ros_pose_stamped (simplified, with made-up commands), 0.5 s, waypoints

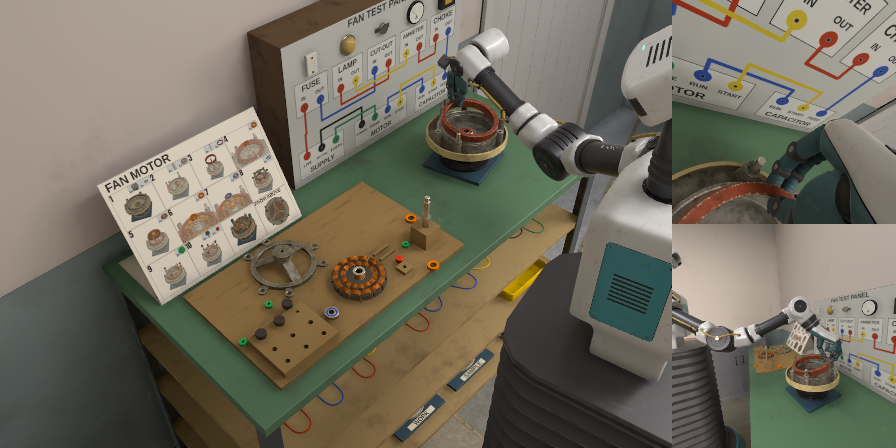R 605 -549 151, 0 1 -100, 80 -61 0, 3, tips 14 36 124, 24 54 124, 7 56 124, -10 43 56, -22 41 51. Base. Camera -77 830 1098, 46 -58 -67, -80 -60 -4
pose: {position: {x: 0.6050, y: -0.5489, z: 0.1509}, orientation: {x: -0.896, y: -0.444, z: -0.002, w: 0.002}}
gripper: {position: 0.0032}
thumb: {thumb_x: 0.0142, thumb_y: 0.0364, thumb_z: 0.1237}
index: {index_x: 0.0242, index_y: 0.0535, index_z: 0.1243}
middle: {middle_x: 0.0069, middle_y: 0.0557, middle_z: 0.1244}
ring: {ring_x: -0.0098, ring_y: 0.0430, ring_z: 0.0562}
little: {little_x: -0.0217, little_y: 0.0413, little_z: 0.0511}
base: {forward: 0.0000, left: 0.0000, turn_left: 0.000}

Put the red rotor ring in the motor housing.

pose: {position: {x: 0.6065, y: -0.5482, z: 0.1427}, orientation: {x: -0.896, y: -0.443, z: 0.000, w: 0.005}}
gripper: {position: 0.0000}
thumb: {thumb_x: 0.0213, thumb_y: 0.0777, thumb_z: 0.0981}
index: {index_x: 0.0192, index_y: 0.0349, index_z: 0.1149}
middle: {middle_x: 0.0050, middle_y: 0.0377, middle_z: 0.1142}
ring: {ring_x: -0.0100, ring_y: 0.0424, ring_z: 0.0560}
little: {little_x: -0.0213, little_y: 0.0413, little_z: 0.0510}
base: {forward: -0.0001, left: 0.0003, turn_left: 0.000}
